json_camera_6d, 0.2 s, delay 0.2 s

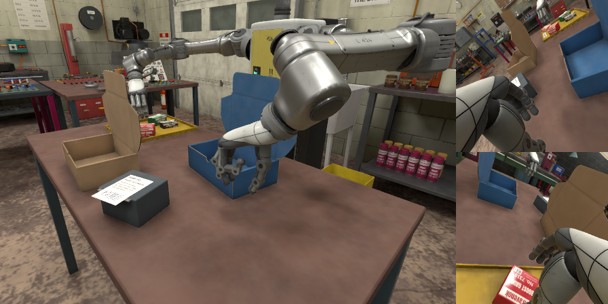R -363 -174 1141, 13 93 35, 18 32 -93, 78, tips 11 5 134, 25 97 136, 7 100 135, -11 101 131. L 26 59 520, -8 90 43, 84 29 -47, 40, tips 14 -23 134, 26 -78 135, 6 -79 135, -11 -43 71. Base. Camera 383, 1 -93 -38
{"right": {"position": [-0.363, -0.174, 1.141], "rotation": [0.974, -0.187, 0.125, 0.181, 0.321, -0.930], "gripper": 0.078, "thumb": [0.011, 0.005, 0.134], "index": [0.025, 0.097, 0.136], "middle": [0.007, 0.100, 0.135], "ring": [-0.011, 0.101, 0.131]}, "left": {"position": [0.026, 0.059, 0.520], "rotation": [0.544, -0.319, 0.776, 0.836, 0.293, -0.465], "gripper": 0.040, "thumb": [0.014, -0.023, 0.134], "index": [0.026, -0.078, 0.135], "middle": [0.006, -0.079, 0.135], "ring": [-0.011, -0.043, 0.071]}, "base": [0.000, 0.000, 0.000]}

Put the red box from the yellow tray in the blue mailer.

{"right": {"position": [-0.355, -0.166, 1.132], "rotation": [0.974, -0.191, 0.122, 0.177, 0.309, -0.935], "gripper": 0.082, "thumb": [0.010, 0.002, 0.134], "index": [0.025, 0.100, 0.136], "middle": [0.006, 0.100, 0.135], "ring": [-0.011, 0.101, 0.132]}, "left": {"position": [0.026, 0.059, 0.520], "rotation": [0.544, -0.319, 0.776, 0.835, 0.293, -0.465], "gripper": 0.039, "thumb": [0.014, -0.022, 0.134], "index": [0.026, -0.078, 0.135], "middle": [0.006, -0.079, 0.135], "ring": [-0.011, -0.043, 0.071]}, "base": [0.000, 0.000, 0.000]}
